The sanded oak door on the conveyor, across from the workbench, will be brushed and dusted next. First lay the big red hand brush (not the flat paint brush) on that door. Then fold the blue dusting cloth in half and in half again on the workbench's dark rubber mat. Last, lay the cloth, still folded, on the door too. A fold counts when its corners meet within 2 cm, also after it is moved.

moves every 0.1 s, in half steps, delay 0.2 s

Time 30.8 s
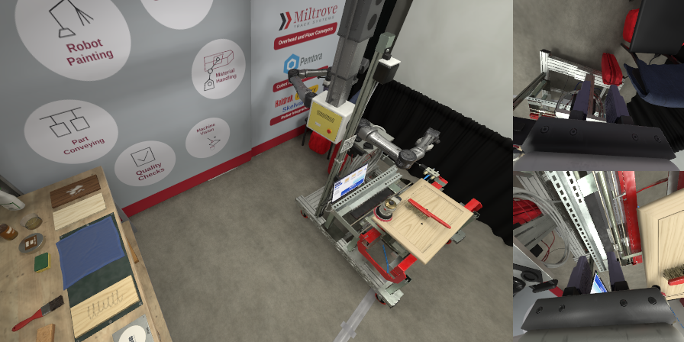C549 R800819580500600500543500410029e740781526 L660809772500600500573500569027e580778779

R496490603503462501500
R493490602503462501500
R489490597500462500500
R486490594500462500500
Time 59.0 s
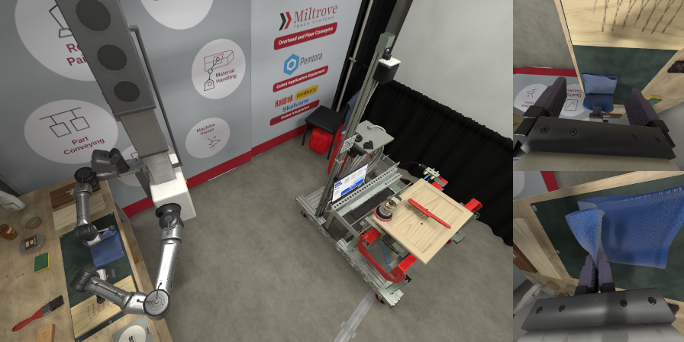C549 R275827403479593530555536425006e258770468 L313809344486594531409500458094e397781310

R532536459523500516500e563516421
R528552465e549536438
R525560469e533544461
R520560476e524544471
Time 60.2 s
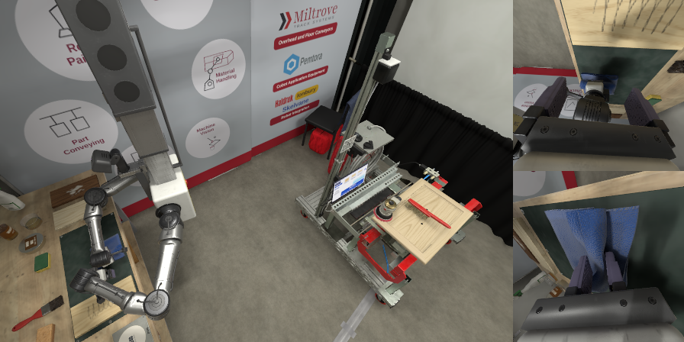C549 R288844387467583546549556434029e279778440 L313809344486594531409500458094e397781310

R527472463498500501500e526508480
R524474470494500496500e511512491 Le501494502
R510478484488500492500e489502509
R501476493481500487500
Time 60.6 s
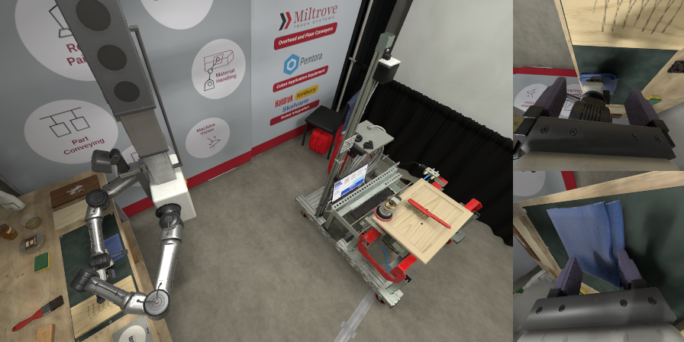C549 R292839382467583545549556433063e283778436 L313809344486594531409500458094e397781310

R504470494477500482500
R506470495474500481500
R506476499474500481506
R504486509473500479500
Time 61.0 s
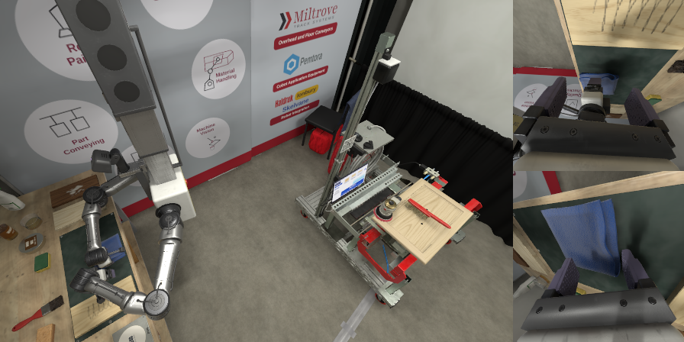C549 R293833380477592533554540426070e279777440 L313809344486594531409500458094e397780310

R501492517473500479512
R499498522474502481500
R500502524475502483500e456512557
R503504521480500485503
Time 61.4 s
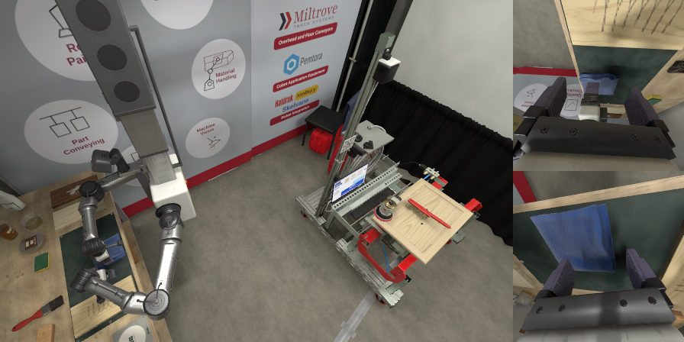C549 R294830382490599513558516420082e269777450 L313809344486594531409500458094e398780310

R500502515486500489500
R501500506493500494500
hold
R500500500
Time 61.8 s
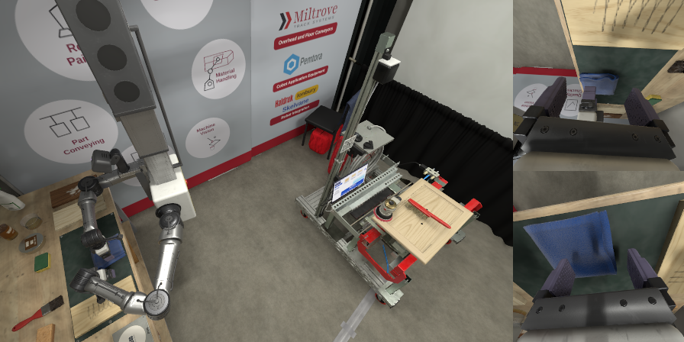C549 R294831386500600500559500419085e262780460 L313809344486594531409500458094e398780310

hold
hold
hold
R486504513497500497493
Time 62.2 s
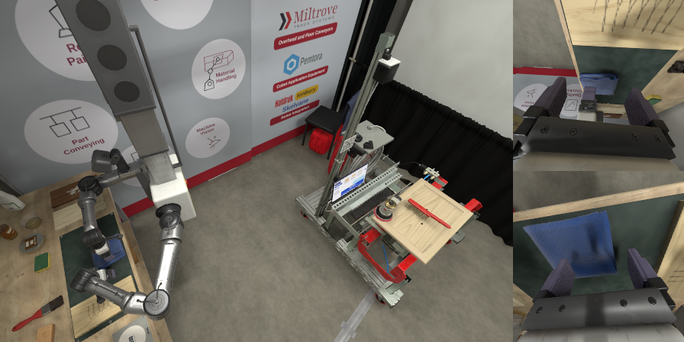C549 R294831386500600500559500419085e261780461 L313809344486594531409500458094e397780310

R468508527490500493482
R450512545486500489500
R440514558483500488475
R434518563481500487500
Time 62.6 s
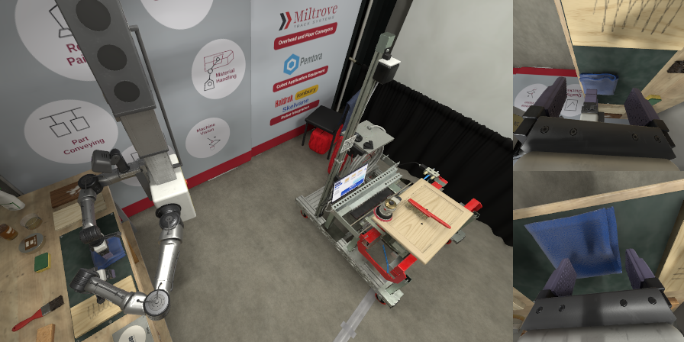C549 R290832390503600496559495419076e258781465 L313809344486594531409500458094e397780310

R436522562481500487490e468530609
R440536556486500489500
R449550547493500494500
R465556534
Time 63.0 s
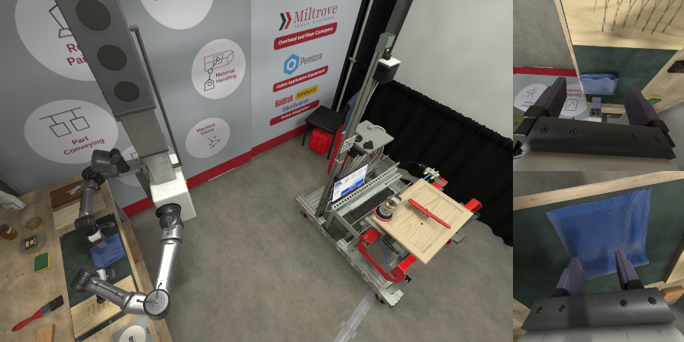C549 R276836402513598482557478421052e250788487 L313808344485594531409500458094e398780310

R480552520
R491544509500500500500
R496536502
R500522500
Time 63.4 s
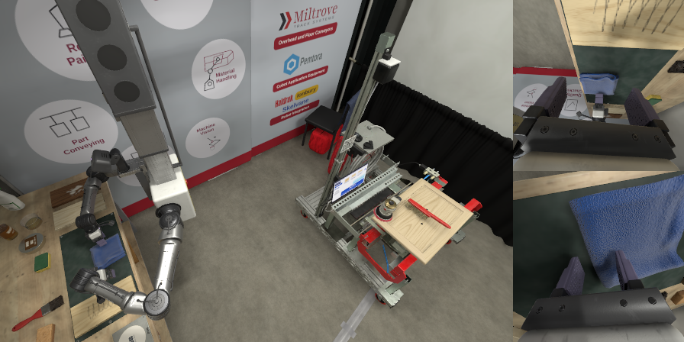C549 R269847409514597481557476422052e249795498 L313809344486594531409500458094e398780310

hold
hold
hold
R507502490
R514502483
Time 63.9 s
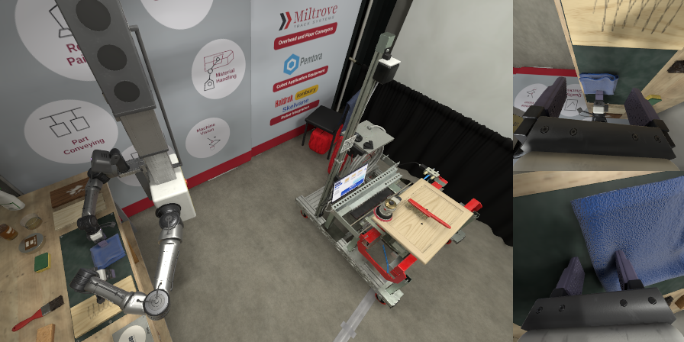C549 R269851409514597481557476422052e249798498 L313809344486594531409500458094e397780310

R518502477
R518502477
R517502475
R516502477497500499489
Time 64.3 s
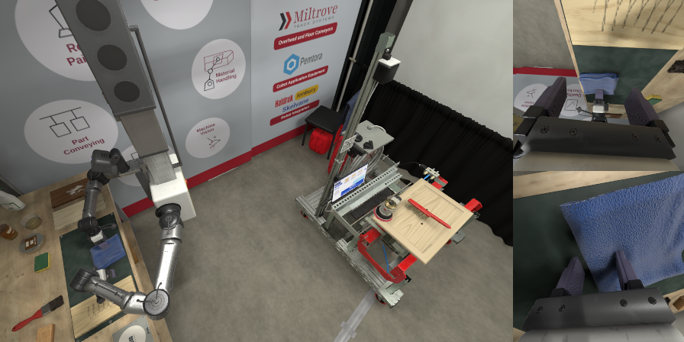C549 R272851406514597481557476421052e250798495 L313809344486594531409500458094e397780310

R513502481495500498500
R511502486491500495490
R508502488490500492490
R507500490486500489490e499512513
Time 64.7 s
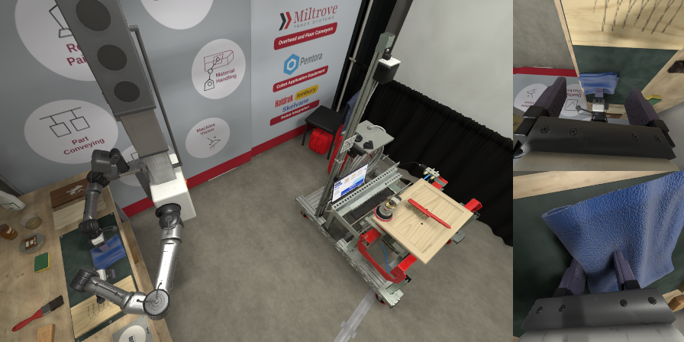C549 R274851402515597479557474422042e251799491 L313809344486594531409500458094e397780310

R508502488481500487490
R511502486476500485490
R513504485475500483500
R511506486475500483490
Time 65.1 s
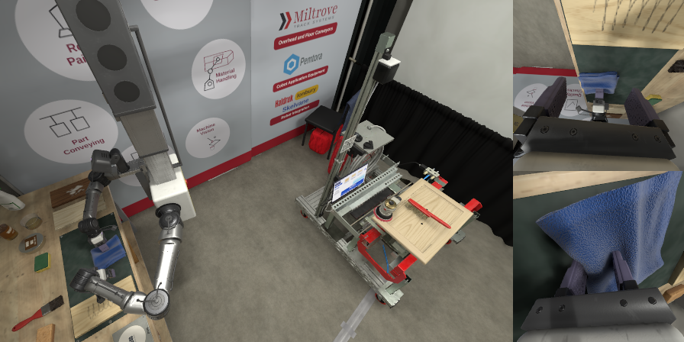C549 R275850401521593471554464424043e251801494 L313809345486594531409500458094e397780310

R507504490477500482490
R507506490477500484490
R508508490484500490490
R506506493494500496490
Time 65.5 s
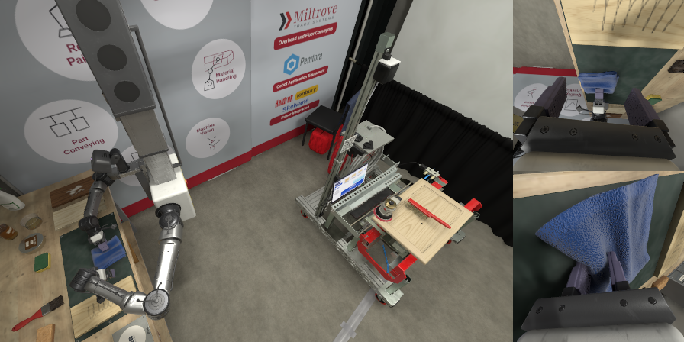C549 R276850399533583455549444433026e252808500 L312809345485594531409500458094e397780310

R506506493497500499490
R506504493500500500490
R506482493506500504490
R506456493513500509490
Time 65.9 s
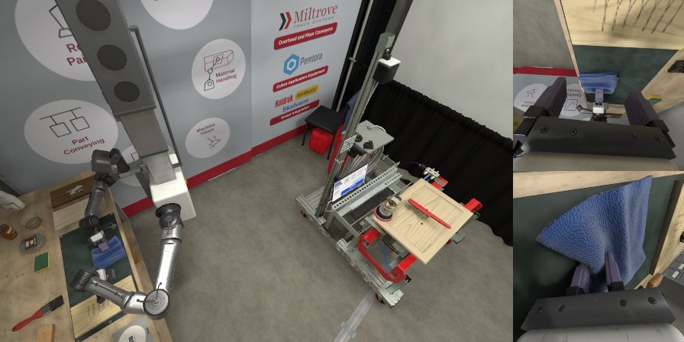C549 R277850398535580451547440435020e252811502 L313809344486594531409500458094e397780310

R503428492520500515490
R503410492527500521490e488404448
R507402490530500522491e493394442
R508402490531500521491e502396437
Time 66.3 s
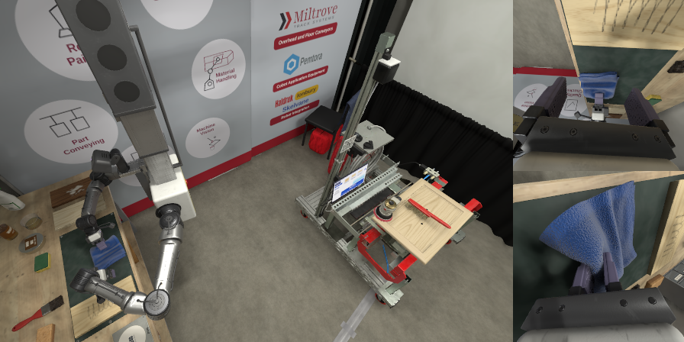C549 R278839397528588461551452429017e251803497 L313809344486594531409500458094e398780310

R508408490531500521492
R505410496530502522493
R496422520525506517493
R485436549521512512493
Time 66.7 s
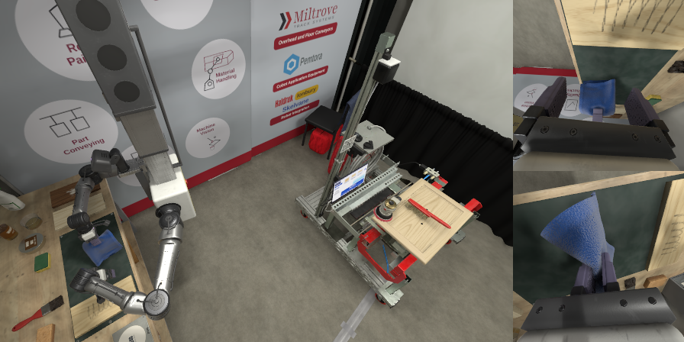C549 R279819395513597481557477421014e251781484 L313809344486594531409500458094e398780310

R472458579514516507493
R464474595508520503500e482472587
R458484602505522502500
R460486601505520502500
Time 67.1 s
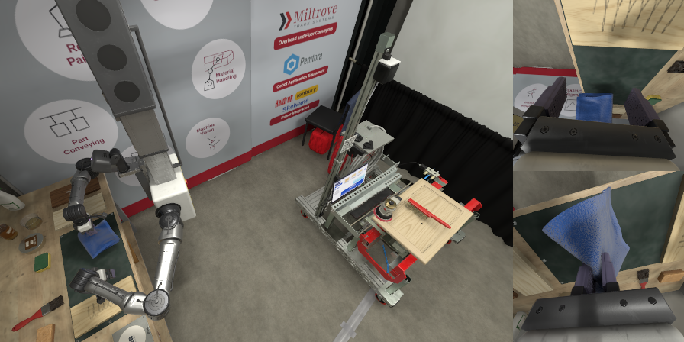C549 R275807407505600493551491414013e251769486 L313809344486594531409500458094e398780310

R460488601505520502500
R461488603505522502500
R461486603507522501500e505490603
R460486601507522501500e510490601
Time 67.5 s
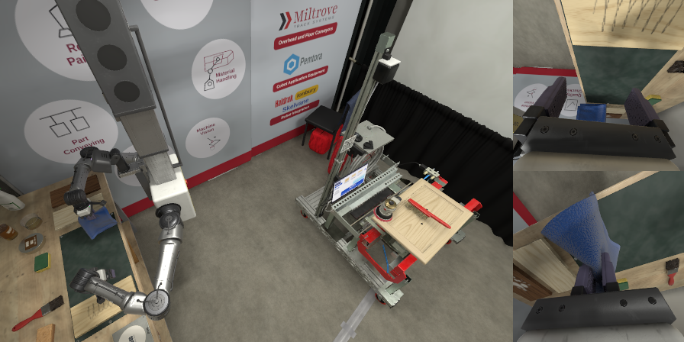C549 R267804428502600495538495407013e248767507 L313808344486594531409500458094e398780310

R459486600505520502500e516496598
R463488593504520500500e520498592
R472490574504516500500e518500569
R480494548503512501500
